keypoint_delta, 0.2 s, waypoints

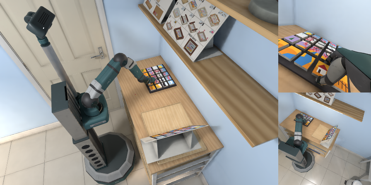R 42 1197 1144, -11 94 34, 95 0 32, 30, tips 14 15 124, 15 76 125, 6 45 66. Base. Camera 1227, -4 76 65, 100 6 0

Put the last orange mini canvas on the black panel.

R500502500514500505486500495t500503500i501497500m500499501 B500500500
